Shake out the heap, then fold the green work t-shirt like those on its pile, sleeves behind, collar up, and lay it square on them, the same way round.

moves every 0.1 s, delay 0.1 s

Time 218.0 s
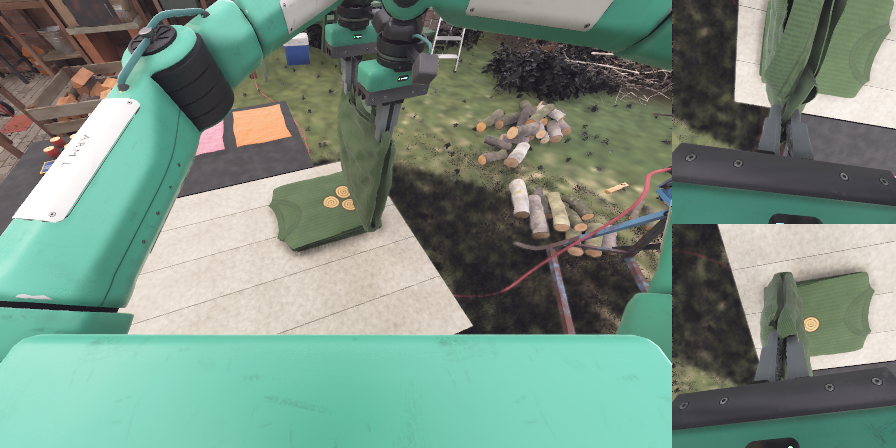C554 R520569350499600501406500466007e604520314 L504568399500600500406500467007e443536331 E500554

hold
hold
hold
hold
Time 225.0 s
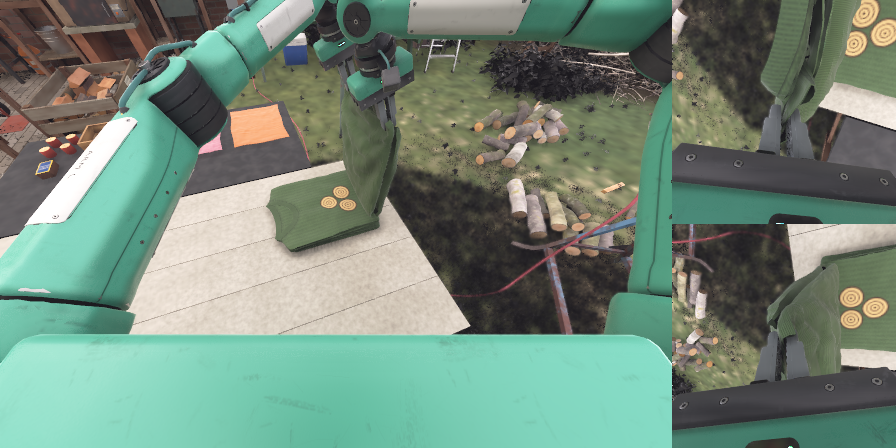C554 R527573368534593512412536470007e590515319 L507573416534593512412536470007e438545334 E500554

R507500502 L499500498
R505502501 L499501498
R504503501 L499503498
R502505500 L499505498
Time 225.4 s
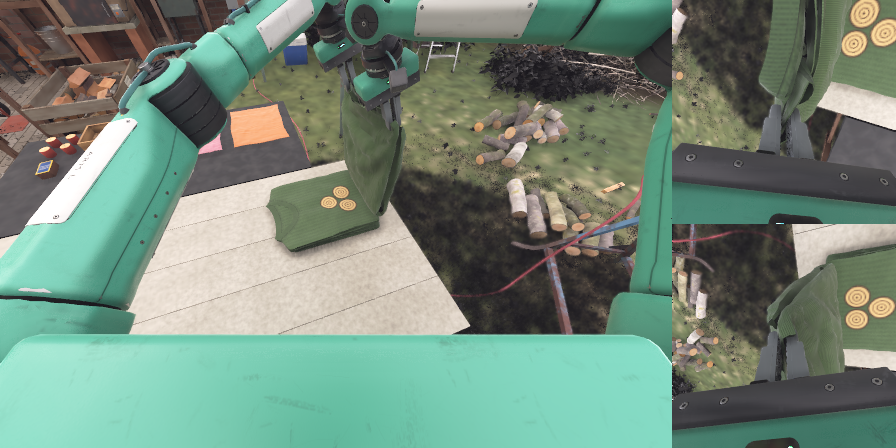C554 R530574370534593512412536470007e592516319 L507573416534593512412536470007e437545334 E500554

R500507499 L499507498
R499508499 L499508498
R499508499 L498508498
R498508498 L498507498
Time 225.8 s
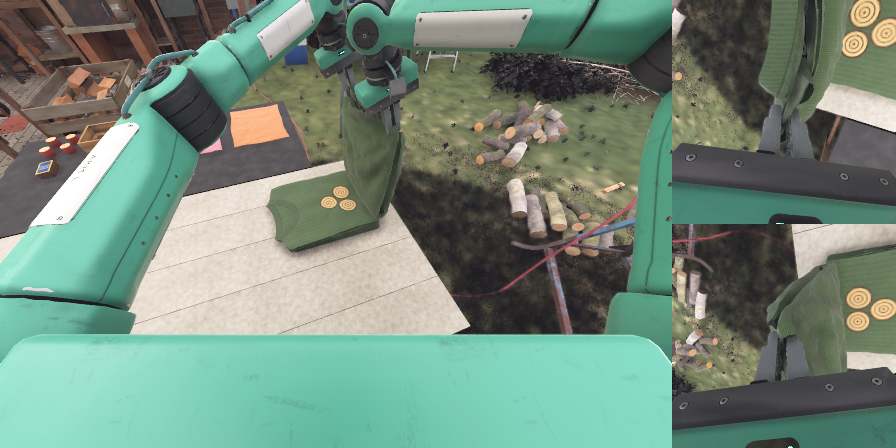C554 R531578370534593512412536470007e593518320 L507577415534593512412536470007e436547334 E500554

R496508497 L496508497e498504501
R490509495500500499500 L491509495500500498500e487505501
R484510492501500498500 L486509494501500497500e477510500
R478510491501500497500 L481510493501500497500
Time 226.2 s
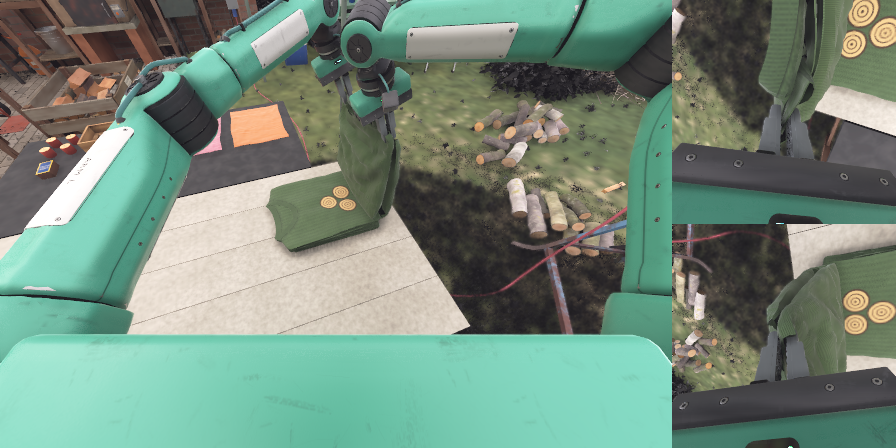C554 R528582369535593512412537470007e591520321 L504581414535593512412537470007e432549334 E500554

R476511490501500496500 L480511492501500497500
R476512490501500496500e474502508 L480511491501500496500
R477512489501500497500e474502507 L480512491501500496500
R477512489501500497500 L480512491502500497500
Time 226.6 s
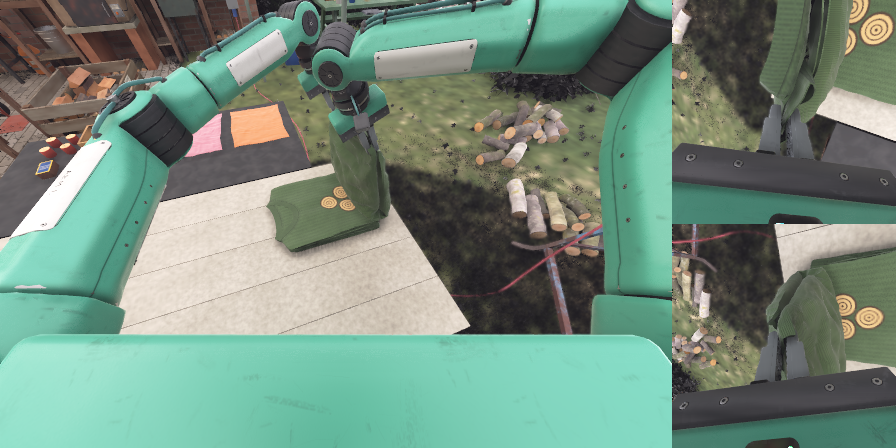C554 R518588365540591513414542470007e582520324 L496587411540591513414542471007e418555333 E500554

R478513490501500497500 L481513491501500497500
R479514490502500497500 L481513492501500496500
R479514490502500497500 L481514492501500496500
R478514490501500497500 L481514491501500497500
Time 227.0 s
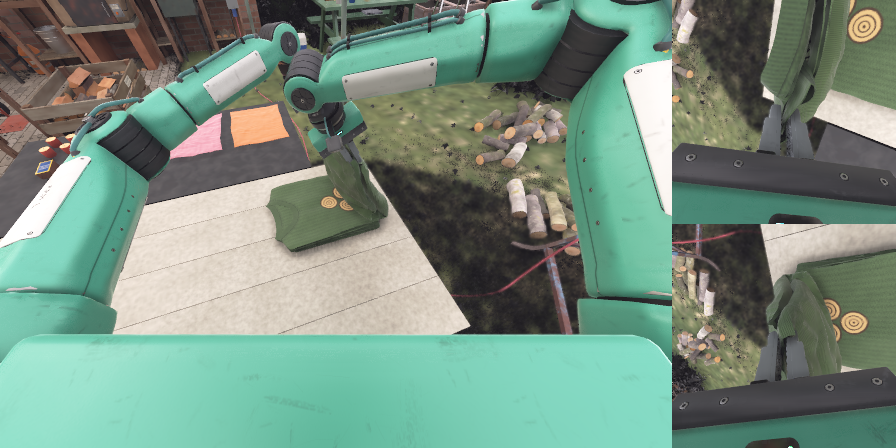C554 R508594361544588515416547471007e571522327 L487593408544588515416547471007e406562331 E500554

R478514490501500497500 L480514491501500497500e477510491
R479514490501500497500 L481514491501500497500e478511490
R480514490501500497500 L482513491501500497500
R481516491502500497500 L483515492501500496500
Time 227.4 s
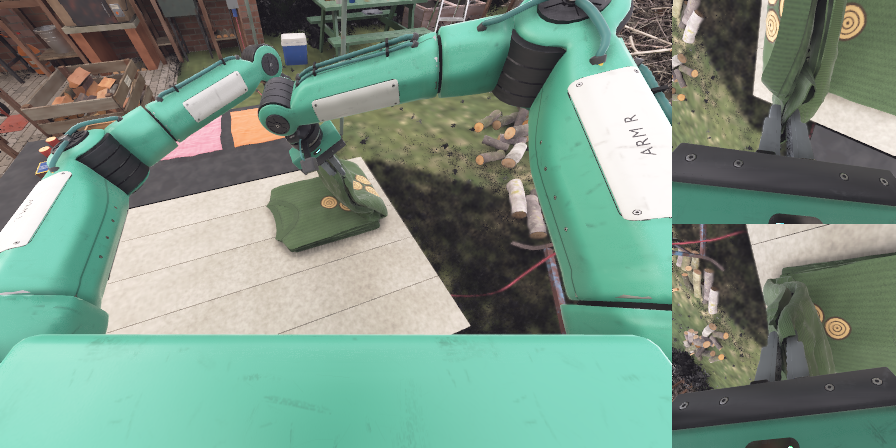C554 R499601357548586516419551472007e560526329 L479600405548586517419551472007e395567326 E500554

R482517491502500497500e473509501 L483517492502500496500
R482518491501500497500 L484519492502500496500
R483518491501500497500 L484518492501500496500
R483519491502500497500 L485518492501500497500
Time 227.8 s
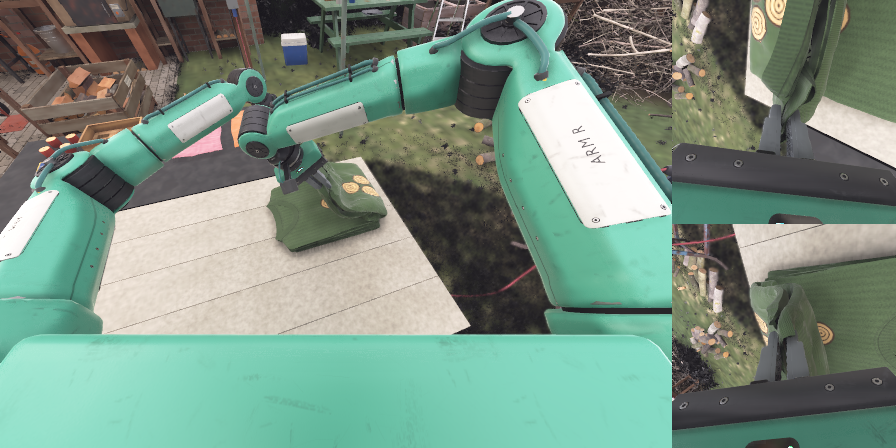C554 R490609354553583518421556473007e548530330 L471609402553583518422556473007e385574321 E500554

R484519491502500496500 L486519492501501497500
R484518491501500496500 L485519492501500496500
R483519491501500497500 L484519492502500496500e485512486
R483519491502500497500 L485519492502500496500
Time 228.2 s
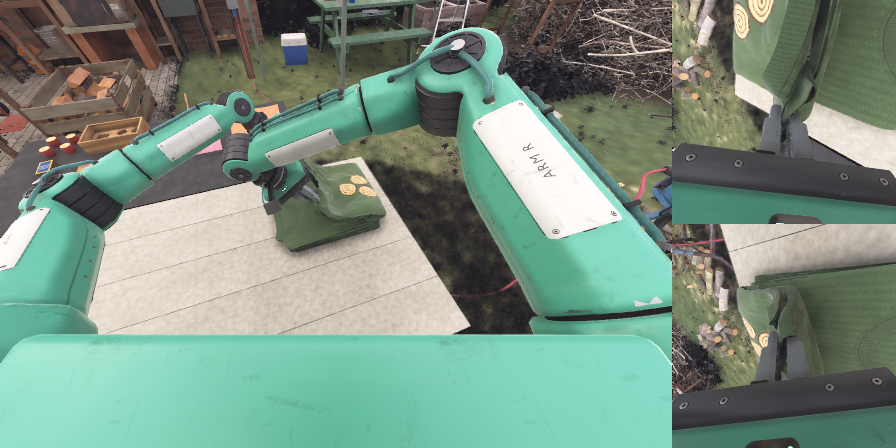C554 R482618351557580519425560474007e537537330 L464617398557580519425561474007e378581315 E500554

R485520491502500497500 L486520492501500496500
R486521491501500496500 L487520492501500496500
R487522492501500496500e474519493 L488521492502500496500
R487521492502499497500e474517492 L488522492502500496500
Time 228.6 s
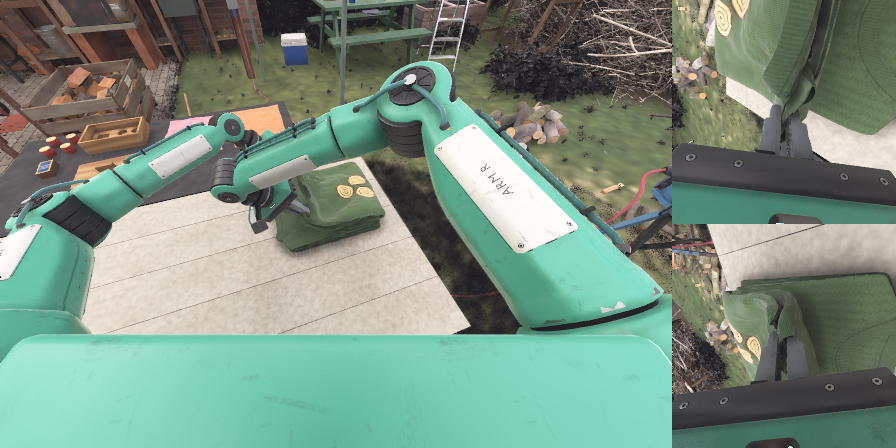C554 R475628347562576520428565475007e526545328 L458627396562576521428565475007e372586308 E500554

R487521492502499497500 L488522492501500496500
R488519493501500497500 L489520493501500497500
R490518494501500497500e488535496 L490519494501500497500e498508495
R492517494501500498500e496543498 L492517495501500497500e497508492
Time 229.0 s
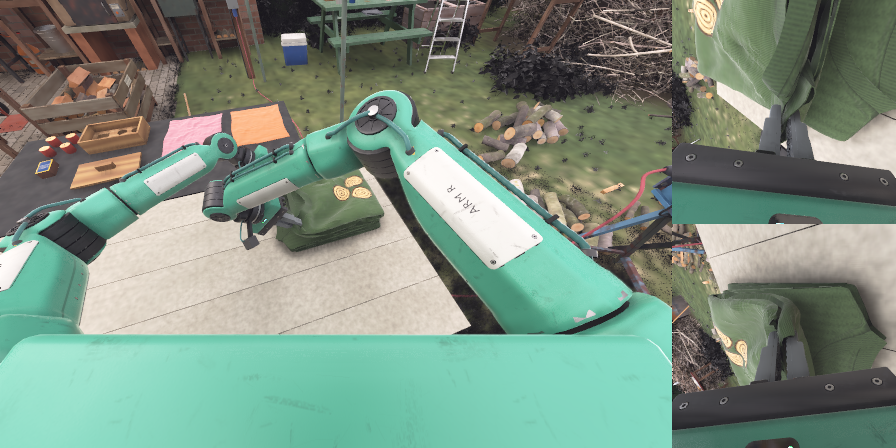C554 R470637345566572522432569476007e516552325 L453636393566572522432570477007e369592302 E500554

R494516495501500499500e499542498 L494515496
R494513496501500499500e499537496 L495513496501500499500
R495510496501500499500e498533495 L495510496501500499500
R497507497501500499500e498525495 L497507497
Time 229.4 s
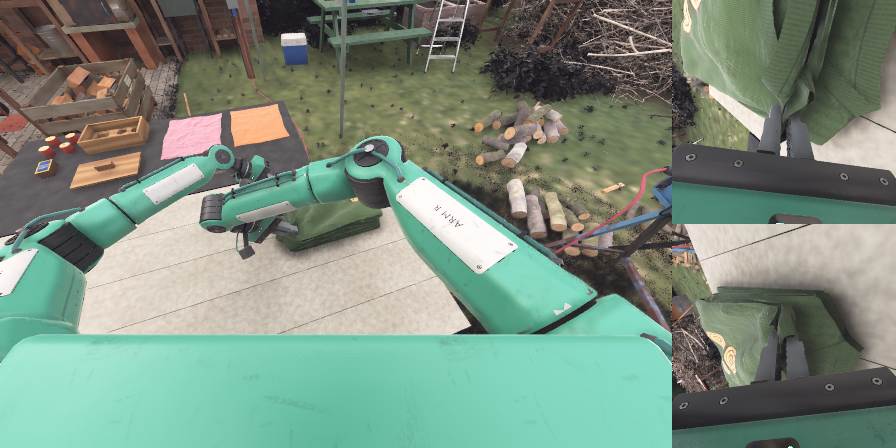C554 R466643343568570523434571477007e515569324 L449643391568570523434572477007e367595299 E500554

R499505498e498516496 L498506497500500499500
R500502498e497509497
hold
hold
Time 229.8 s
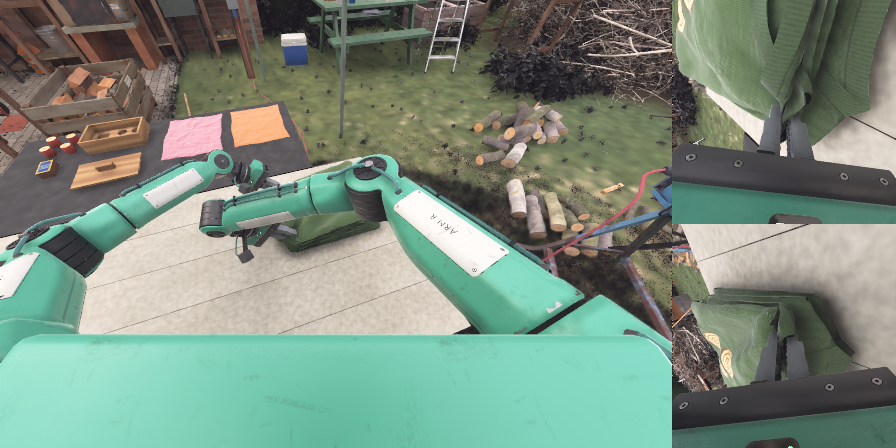C554 R466646343568569523434572478007e515577322 L448646391569569523435572477007e366597297 E500554

hold
R501499499500500500500
hold
R501499500 L503499500
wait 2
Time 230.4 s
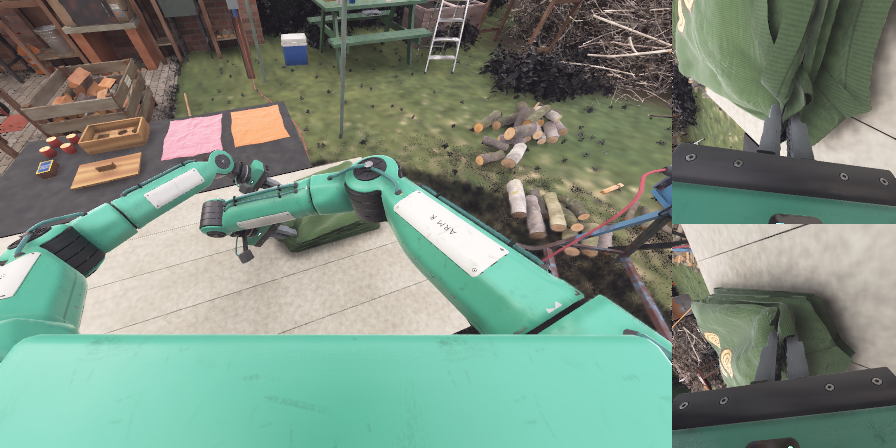C554 R466646343568569523434572477007e515577322 L449646391568569523435572477007e367597297 E500554

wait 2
R501499498500500500509 L501499499500500500509
L500499499500500501500
R500499499500500501518 L500498499500500501517
L500498499500500501500
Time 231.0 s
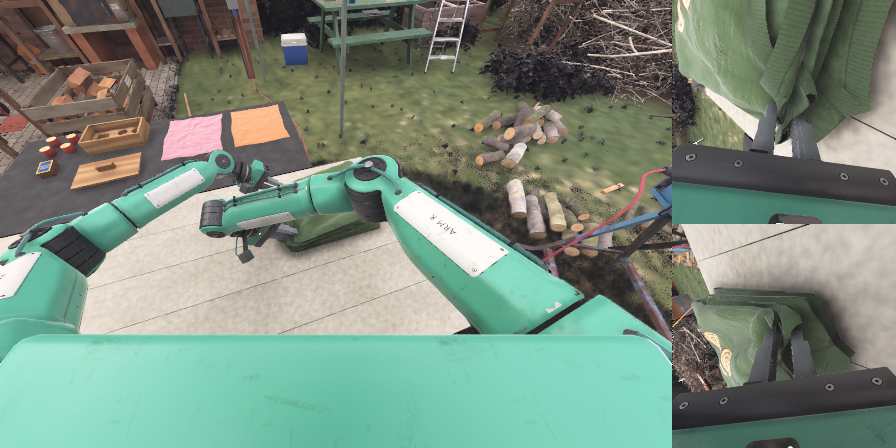C554 R466646343568569523434572477016e515577322 L448646391568570523434572477016e367597298 E500554

R499498499500500502505 L499498498500500502506
R496498497499500504500 L496498497499500504500
R493498496498500506500 L493497496498500506500
R490498495497500508500 L489497495498500508500
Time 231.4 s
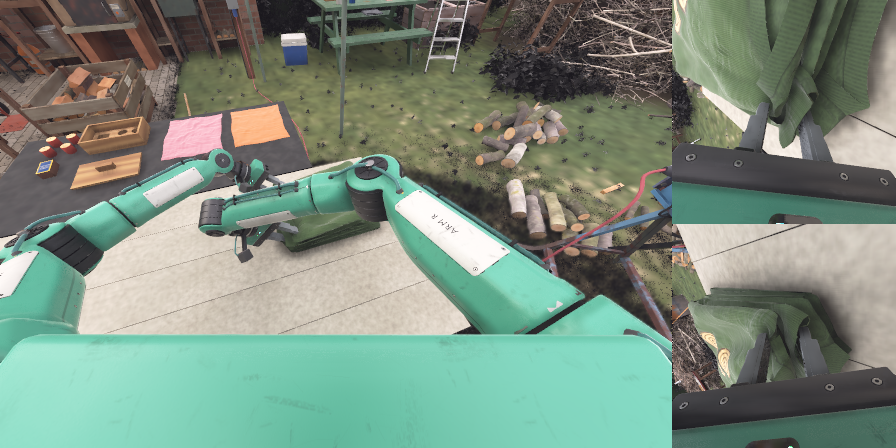C554 R464646343566572523432570477032e516577323 L447646391566572523432569477033e366595298 E500554

R488497494497500509500 L486497494497500510500
R486497493497500510500 L486496494496500510500
R485497494496500511503 L486497494496500511500
R486497494496500511500 L485496494497500511500
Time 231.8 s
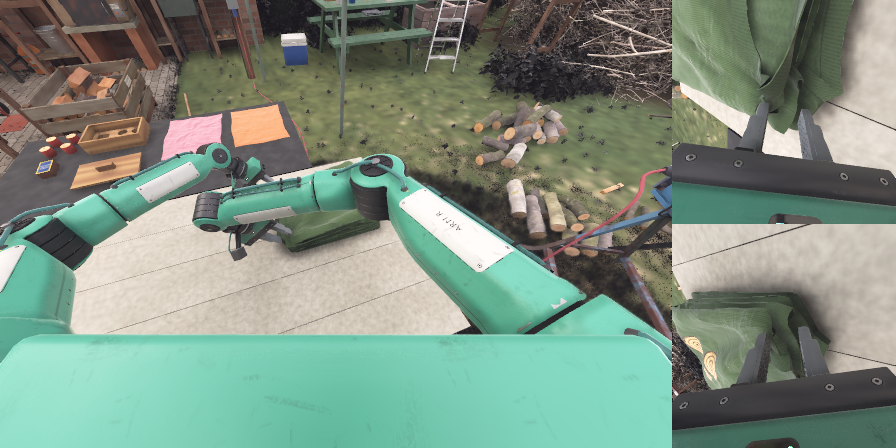C554 R459645340556581519423559474032e517577324 L442645389555581519423559474033e364590299 E500554

R486496493496500511500 L485495494496500511500
R484496493496500511500 L484495494496500511500
R485495494496500511500 L485494494496500511500
R487490494497500511500 L486490494496500511500
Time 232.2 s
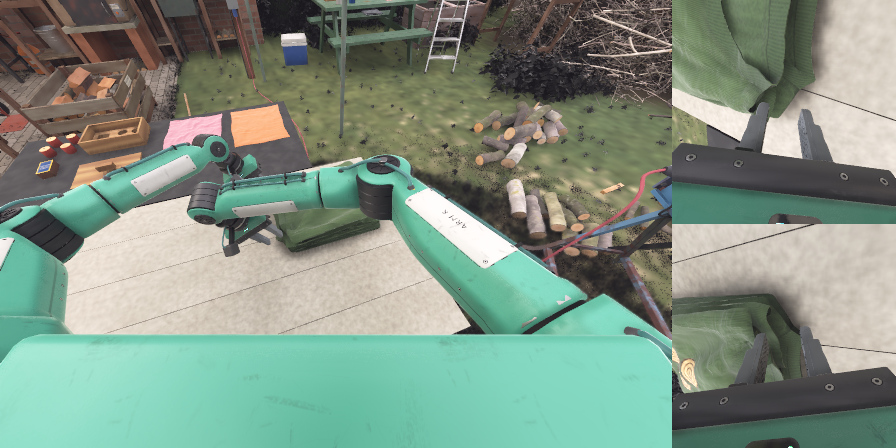C554 R451644338541590514415544471035e520578324 L434643386541590514415544471033e363585300 E500554

R489484494497500510500 L489483495497500510500
R493476495497500508500e507490505 L492475495497500509500
R497470495498500507503e509486507 L494469496498500508506e501482506
R505466491498500507500e517483509 L493466494498500507500e499480505
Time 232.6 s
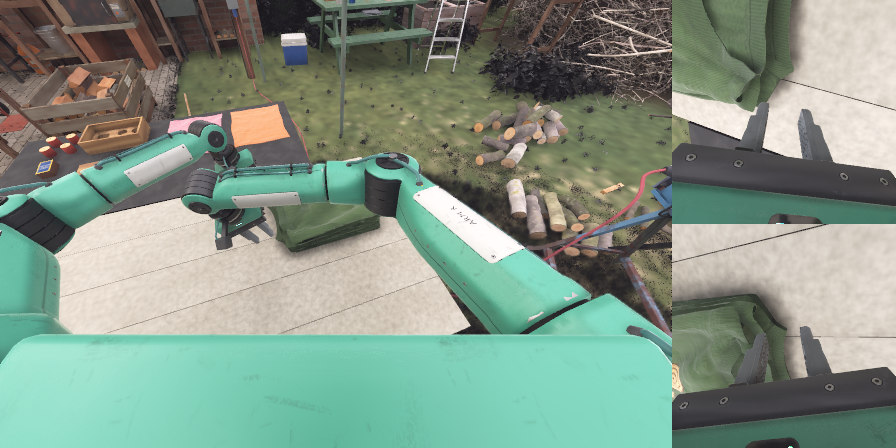C554 R446637336528596509409529469035e523576326 L429637384527596509410529468033e363580302 E500554

R514466486498500506506e522477511 L491466491498500506506
R520465484498500506500e526478511 L490465489498500506500
R521466482498500506504e529478510 L489465488498501506504
R521469483498500505500e527480508 L489469489498500505500
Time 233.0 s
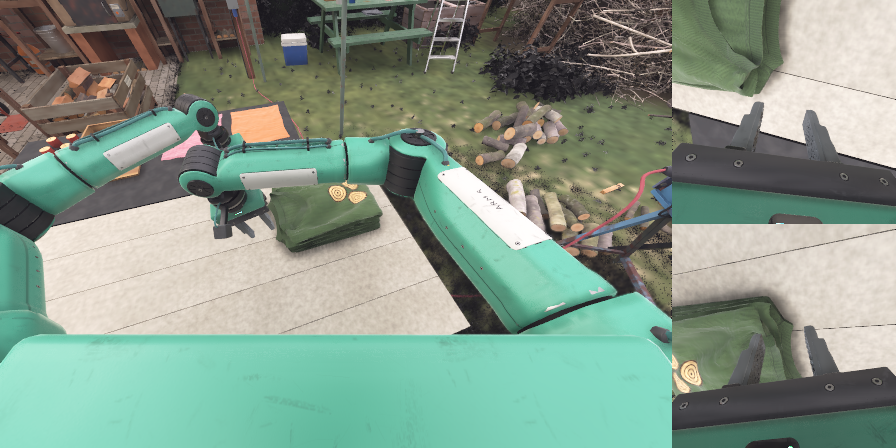C554 R450623331518598507407519468044e533568331 L425623381518598507407519468044e361571302 E500554

R518473485498500504500e521487505 L491473490498500504500
R514479488498500503500e516484504 L494479492498500503500
R510486492498500502500e512480502 L496486494499500503500
R505492495e506488501 L498493497
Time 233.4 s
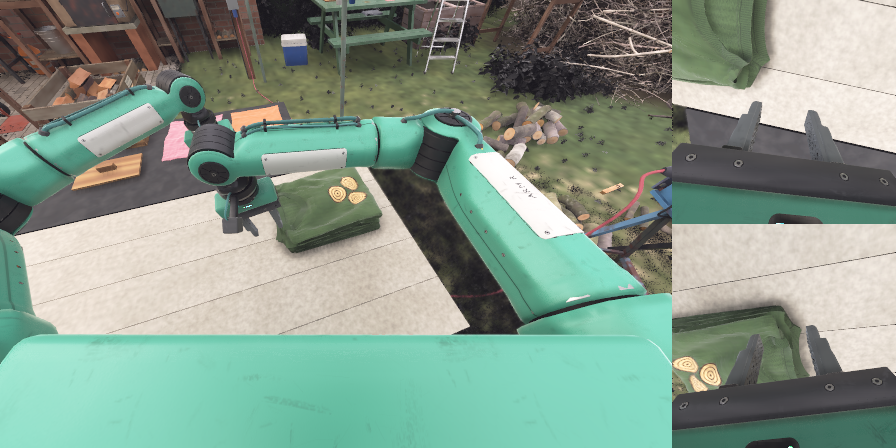C554 R458611325511599505406512468048e543559334 L420611377511599504406512468048e359566301 E500554

R502497498500500500503 L500496499500500500503
hold
R501500499
L501498499
